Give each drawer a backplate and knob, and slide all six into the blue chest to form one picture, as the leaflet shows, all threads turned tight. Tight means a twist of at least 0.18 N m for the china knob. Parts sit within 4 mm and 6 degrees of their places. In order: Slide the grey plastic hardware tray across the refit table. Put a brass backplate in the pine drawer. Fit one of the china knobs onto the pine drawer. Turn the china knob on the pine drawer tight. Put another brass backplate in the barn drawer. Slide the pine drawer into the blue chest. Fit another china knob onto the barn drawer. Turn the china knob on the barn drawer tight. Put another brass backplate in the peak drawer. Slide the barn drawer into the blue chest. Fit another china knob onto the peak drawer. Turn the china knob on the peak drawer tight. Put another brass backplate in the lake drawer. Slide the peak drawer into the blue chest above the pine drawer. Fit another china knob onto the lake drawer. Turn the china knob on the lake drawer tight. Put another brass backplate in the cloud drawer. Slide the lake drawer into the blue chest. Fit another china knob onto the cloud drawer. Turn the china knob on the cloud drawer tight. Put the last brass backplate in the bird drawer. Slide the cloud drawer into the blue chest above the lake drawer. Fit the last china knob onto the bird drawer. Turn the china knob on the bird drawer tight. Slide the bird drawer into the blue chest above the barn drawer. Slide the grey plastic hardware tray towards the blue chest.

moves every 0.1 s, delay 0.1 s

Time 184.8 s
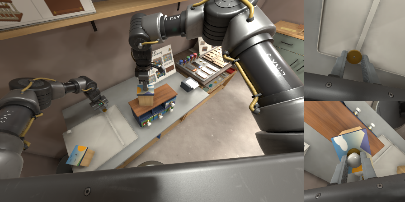C554 R489607349500600500488500401026e544518326 L403676352500600500429500429031e386569306

R500502499500564500500e499500500 L491468435499479499500
R500502499500566500500e500502501 L490470433499477499500
R501502500500565500500e500502501 L490473432499476500500
R501502500500566500500e499500500 L489475430499476500500
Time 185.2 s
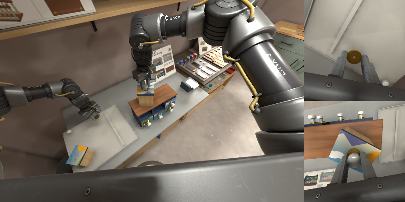C554 R489607349500600500418500443026e544518326 L400663329500600501451501413031e364561291

R500502500500565500500e499501500 L489478430499477500500
R500502500500565500500e499501500 L489481429498478499500
R500502500500565500500e499501500 L490485428498479499500
R500502500500566500500e500503501 L489490427498480500500
